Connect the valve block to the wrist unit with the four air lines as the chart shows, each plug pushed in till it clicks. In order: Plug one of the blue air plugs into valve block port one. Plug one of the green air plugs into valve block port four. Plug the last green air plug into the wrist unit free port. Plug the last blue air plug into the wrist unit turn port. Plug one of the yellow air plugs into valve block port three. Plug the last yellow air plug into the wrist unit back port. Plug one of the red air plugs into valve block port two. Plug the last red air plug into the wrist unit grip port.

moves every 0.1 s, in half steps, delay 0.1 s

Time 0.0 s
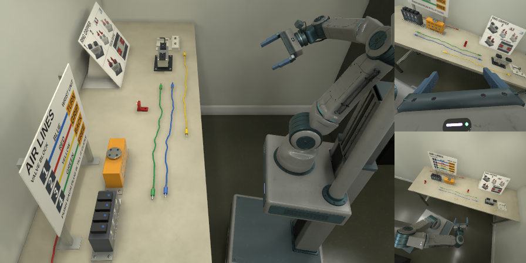C546 R584666528416553491470468590110e649607452

hold
R498500500
R492500500506496498500
R478500498514488494500e484494504
R464500496524480490500e472490506
R450502495532472488500e462486509
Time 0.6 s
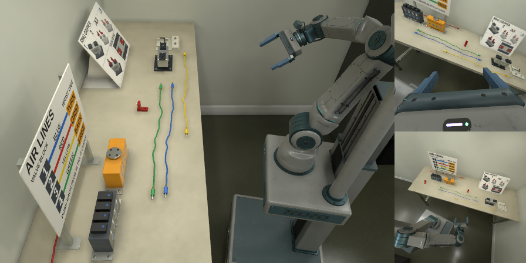C546 R581666528418556490464463586110e646606452

R436502491540462485500e454484511
R420506485546452483500e444484513
R406510479552442483500e434484511
R396516471558434483500e426484511
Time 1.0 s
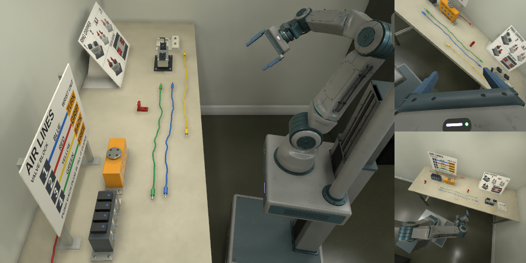C546 R569667526427567486441448562110e638603454

R385522464560424483500e418486511
R375530452560414483500e412490511
R367540438560404485500e406494509
R365550424556396489500
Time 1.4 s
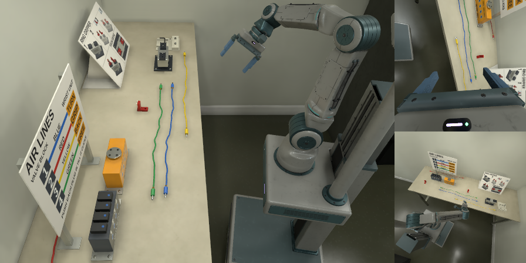C546 R545671519445582483417444497110e621600456

R365558410552390493500
R369568394548386495500
R376576378542382497500e402514497
R386582366536380500500e404520499
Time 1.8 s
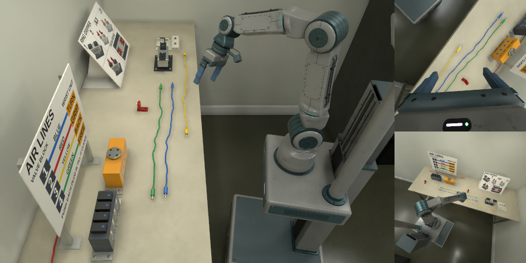C546 R514685498469593482457469415110e594602457

R400584359528380504500e408524497
R416584347520382506500e412528491
R432582343514388508500e418530489
R446578345508394510500e424532487
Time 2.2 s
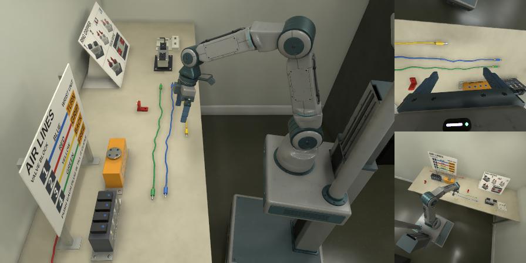C546 R493703467485597479540487409110e575608455

R462572349504402510500e432534487
R476564356500410512500e440532489
R486554366496420512500
R494544382494432510500
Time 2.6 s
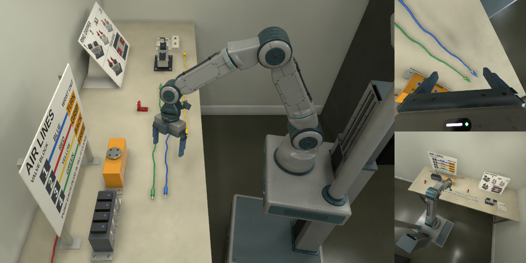C546 R486718436495596474590493457110e562614452

R501536400494442510500
R503526420492454510500
R503518440494466506500
R503512462496480504500
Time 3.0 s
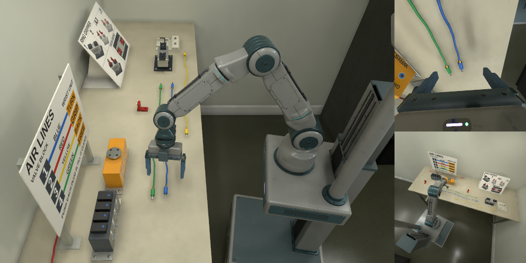C546 R486725418499595470600498492110e556618451

R504506480498490502500
hold
hold
hold
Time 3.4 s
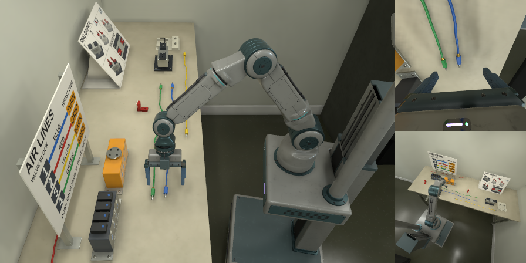C546 R486726412501595468600500502110e555619450

R498510502498500500460
R498522502498500500460
R498528502500500500460
R500526502500500500460
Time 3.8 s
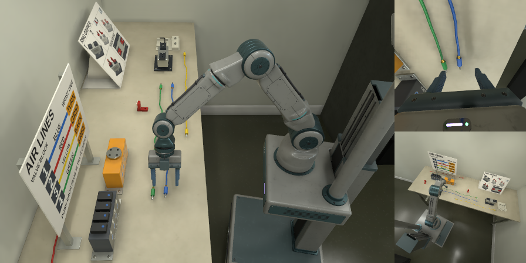C546 R486729413501594467600500502070e553620450

R500526502500500500465
R498528502
R500528500
R500526500
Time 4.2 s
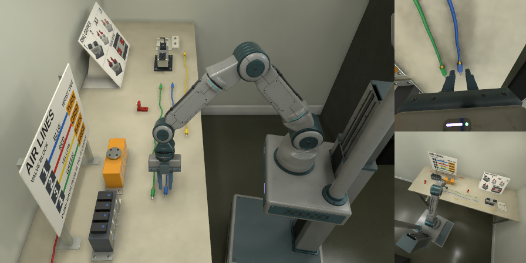C546 R486736413501595467600500503024e550624451

R498522500
R500520500
R500512500
hold
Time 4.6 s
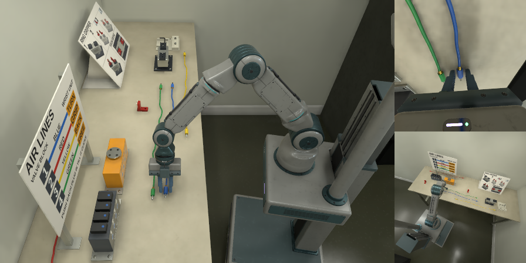C546 R486740413501594467600500503024e548625451

hold
R500500502500500500476
hold
hold
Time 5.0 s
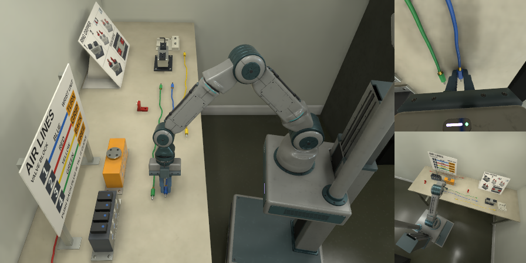C546 R486740413501594467600500503014e548625451

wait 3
R494472488
R488444472500504500500
R479430452500520500500
R471438436500540500500
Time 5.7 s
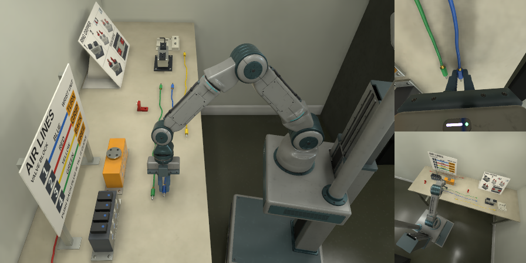C546 R484734410501594467600500501014e550623450

R465456428500556500500
R465474426500564500500
R469486430500566500500
R471490432500566500500
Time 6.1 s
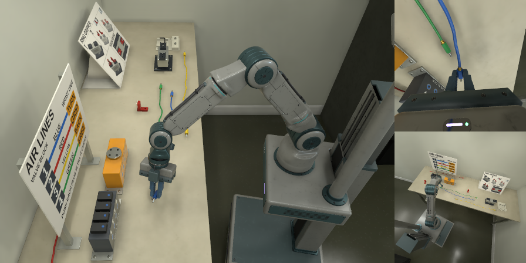C546 R478724396489595469594500466014e554621439

R475494434500566500500
R479494434500566500500
R481494434500564500500
R483496434500564500500
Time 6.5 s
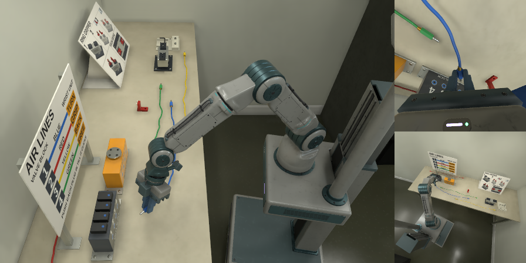C546 R472723383476595478568500426014e557623423

R481502432500566500500
R479506432500566500500
R469518440500560500500
R461530457500550500500
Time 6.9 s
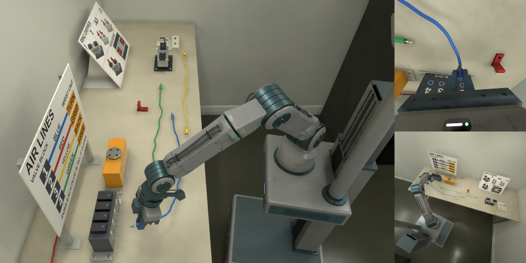C546 R468723368469595491527500404014e560630404

R466530476498530500500
R478522492
R488508502
hold
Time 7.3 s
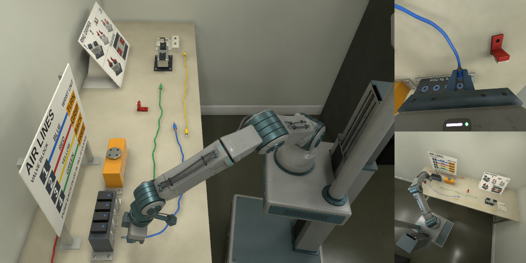C546 R461728362468595498503500400014e556642395

hold
R502500500
hold
hold
R486498504
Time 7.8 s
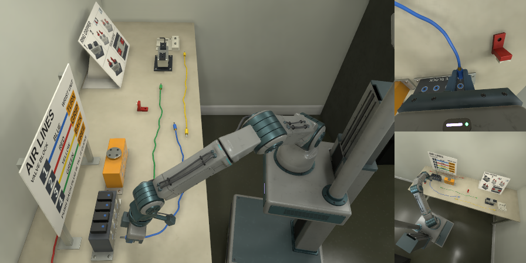C546 R461729362468595498504499400014e556642395

R472498508
R472500508
R480500504
R486498500
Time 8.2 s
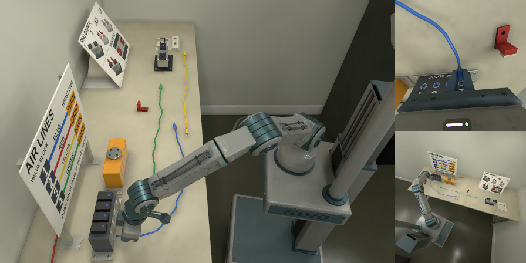C546 R457729363468595498504499400014e553644396

R484500500
R482500500
R480498500
R476498502
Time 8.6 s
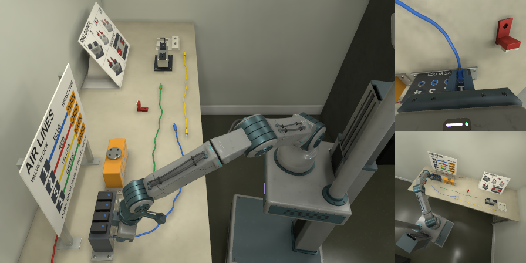C546 R454728363468595498504499400014e550647397

R474498500
R478498500
R478498500
R482498502
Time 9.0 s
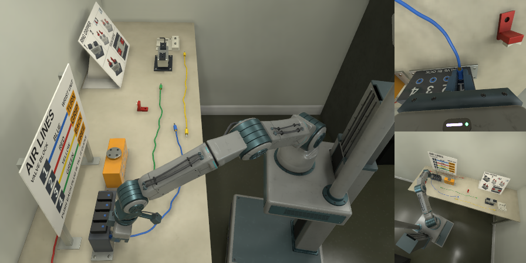C546 R451728363469595498504500400014e547651397

hold
hold
R488498502
R494498502
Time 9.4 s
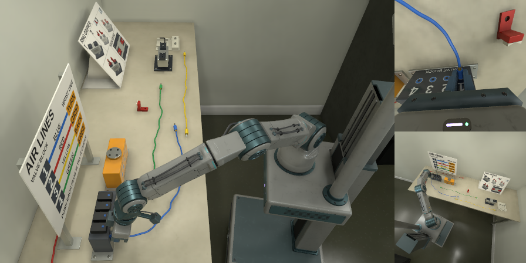C546 R451728363470595498504499400014e547651397

R498498502
R500498502
R502498502
hold
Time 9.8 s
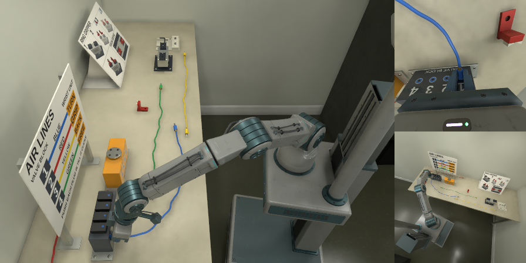C546 R451728363468595498504499400014e548650397

hold
R498498502
R498498502502500500514
R498498502502500500510
hold
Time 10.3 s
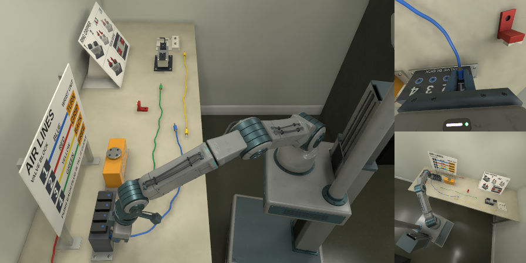C546 R450728363468595498504499400028e548650397

hold
R502496500
R514478506500496500500
R528460514500488500500e530452510
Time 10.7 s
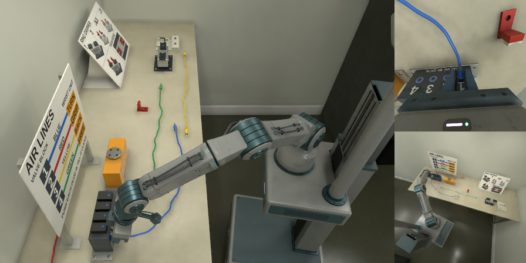C546 R451727363468595498505500400024e549648397

R544458533498470502500
R557472549500450502500
R559488557500440500500
R557498555500440500500
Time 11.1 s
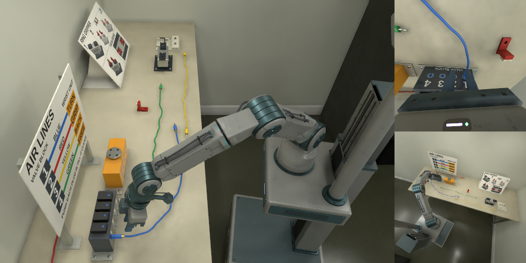C546 R461721371468594490530500405024e555635404

R551506551500440500500
R549508551500440500500
R545508553500440500500
R541510553500440500500
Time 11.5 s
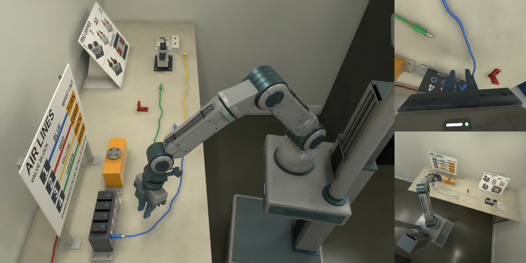C546 R473723383477594476572500430024e557622424

R535510558500438500500
R529512564500438500500
R517512570500440500500
R505512574500440500500
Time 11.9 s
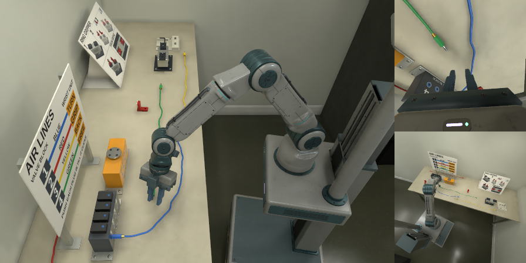C546 R479725396489594468595500467024e554621440

R489510572500444500500
R475508564500452500500e465528538
R475506546500468500500
R482506528500484500500
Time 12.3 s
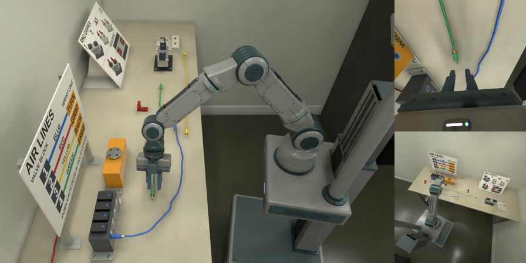C546 R476726408499594467600500499024e549624447

R492502512
hold
hold
hold
hold
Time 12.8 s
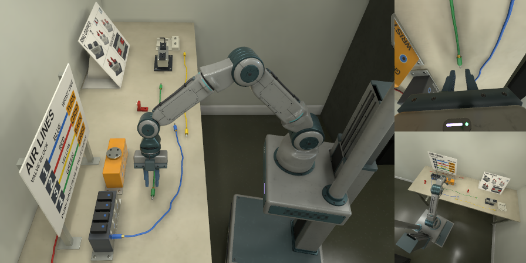C546 R474727411501594466600500503024e547626449

R498522500
R498546502
R498556502
R500546502500498500500
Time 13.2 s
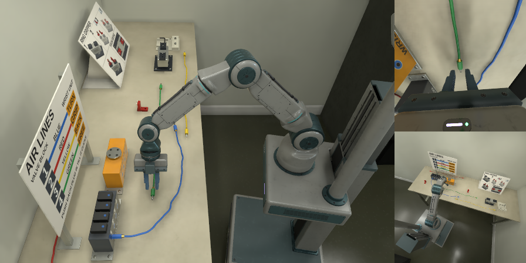C546 R474733411501594467600500503024e545628449

R500534500
R500522500
R500512500
hold
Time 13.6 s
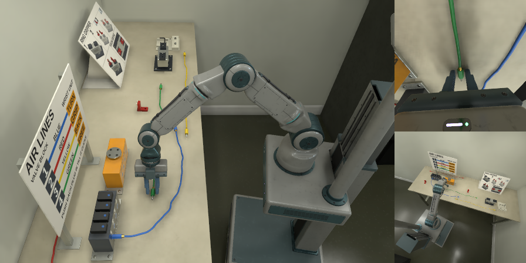C546 R474740411502594467600500504024e541632450

hold
R500500500500500500477
hold
hold
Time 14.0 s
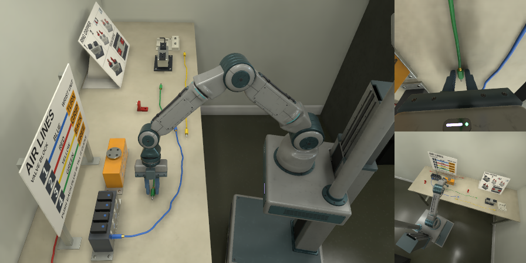C546 R474740411501594466600500504014e541632450

hold
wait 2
R506474494500510500500
R514446486500524500500
R520428480500540500500
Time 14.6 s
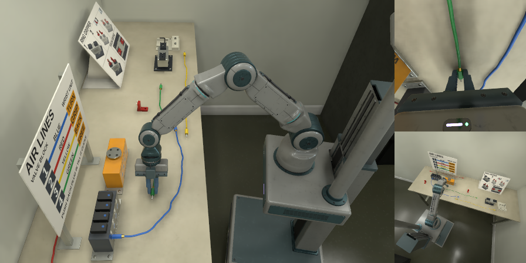C546 R475734409498594466600500496014e545628449

R520428480500554500500
R518430478500560498500
R520432480500560498500
R518438476500560500500
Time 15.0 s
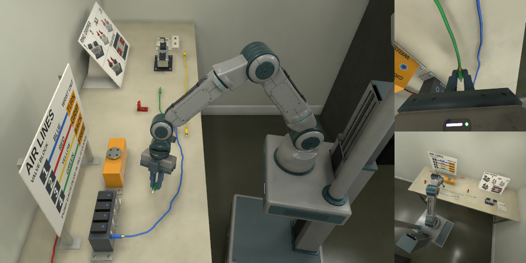C546 R478721406487594469592500461014e555619444

R512448472500562500500
R496468464500560498500
R475492458500560498500
R459516461500560500500
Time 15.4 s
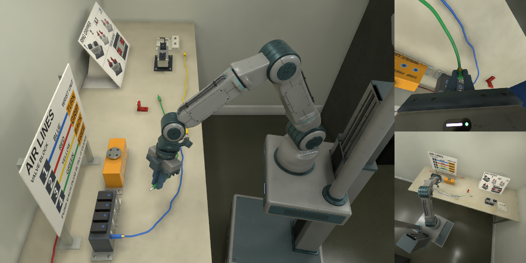C546 R478713398474594479563499422014e566614433

R452532465500562500500e479534422
R448542471500562500500
R446546475500560500500
R448548483500552500500
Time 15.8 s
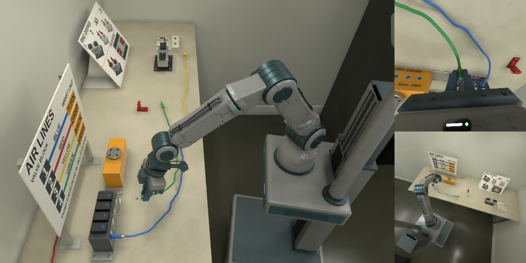C546 R469719392468594490528500404014e562620421

R452544489500542500500
R464534494500524502500
R478522498
R492508502500502500500
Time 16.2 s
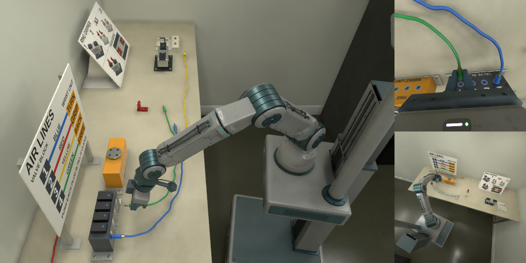C546 R460727390466594499504500400014e556631410

hold
R500500500500500500500
R500500500
hold
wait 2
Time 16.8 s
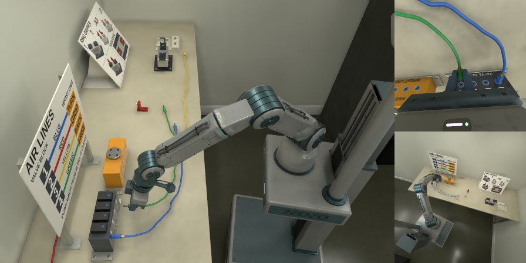C546 R459728390467594499504500400014e555632409

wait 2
R490500502
R480502502
R478504502
R482502500
R486498500
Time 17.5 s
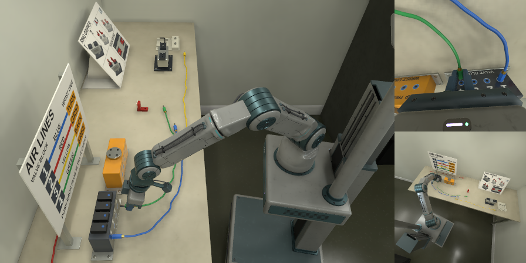C546 R456729390467594499504500400014e552634409

R484498500
R482500500
R478500500
R476498500
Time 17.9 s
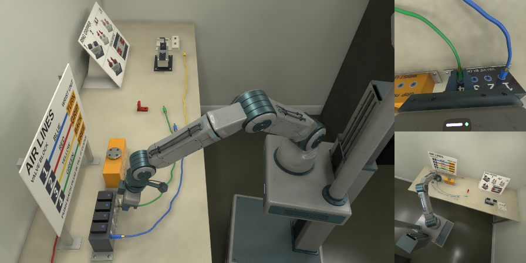C546 R453729390467594499504500400014e550636409

R476498500
R476500500
R478500500
hold
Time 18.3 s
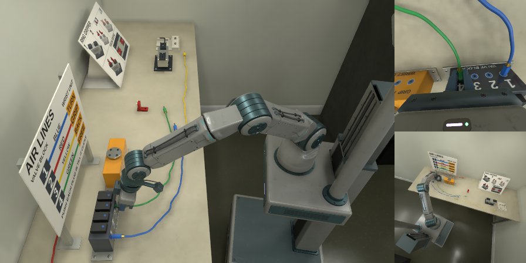C546 R450728390468595499504500400014e547639410

hold
hold
R490500498
R496500498
R500500500
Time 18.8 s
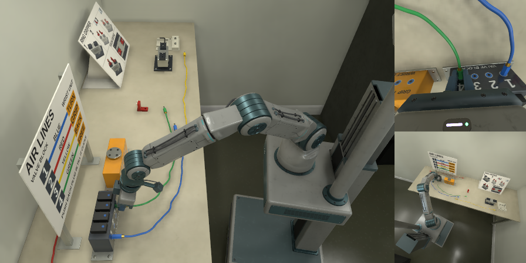C546 R450728390468595499504500400014e548639410

R502498500
hold
R502498502
hold
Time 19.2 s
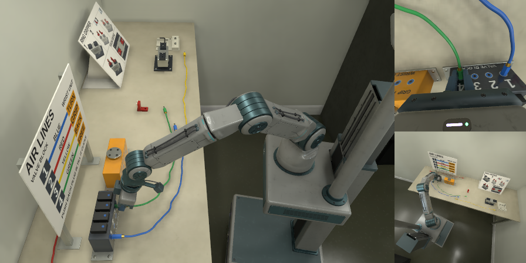C546 R450729390467594499504500400014e548638410

hold
R500498502
R500498500500500500514
R498498500500500500510
hold
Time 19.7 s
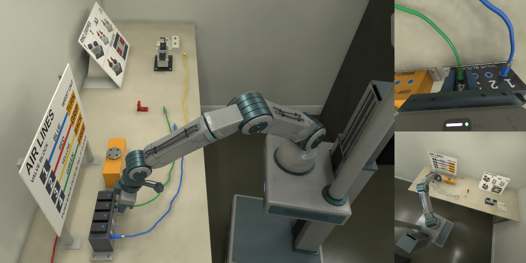C546 R450728390467594499504500400024e548638410

hold
R504496502
R512474510500502500500
R522452522500506500500
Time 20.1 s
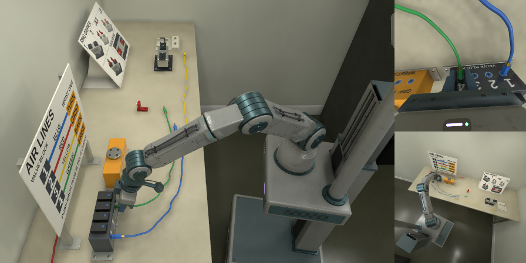C546 R451727391467594499503500400024e549636410

R527450558500516500500
R529466596500526500500
R526486622500532500500
R524498628500536500500e518472524
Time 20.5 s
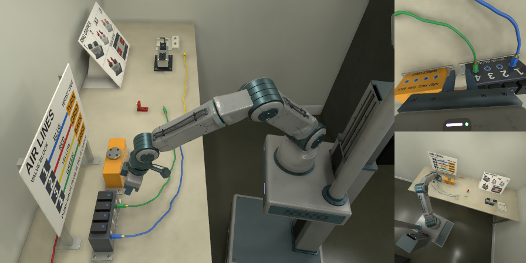C546 R457719408466594504487500401024e556627416

R520504630500538500500
R520504628500540500500
R522502630502542500500
R522504628502542498500
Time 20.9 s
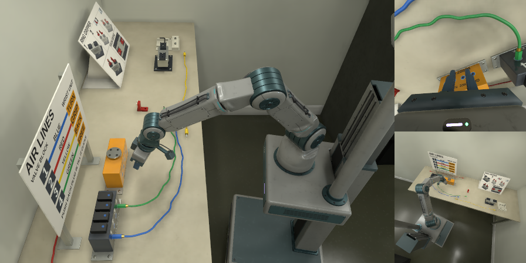C546 R461720435469594513459499409024e557623421

R522504628500542498500
R522504630500544500500
R524504630502544500500
R524504628502544500500
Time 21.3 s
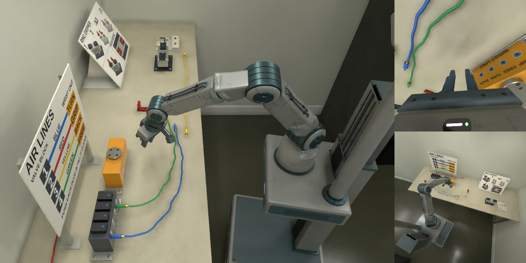C546 R465720459474594521436500423024e556623425

R522504628500544500500
R522504630500542500500e470518526
R522504628500540500500
R524504626502540500500
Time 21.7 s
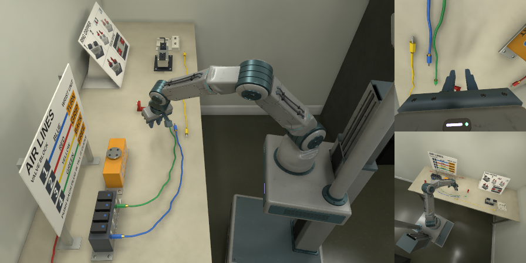C546 R470721486482594528415500447024e551625431

R524506630502538500500
R524510626500534500500
R522516612500530500500
R517522594500524500500
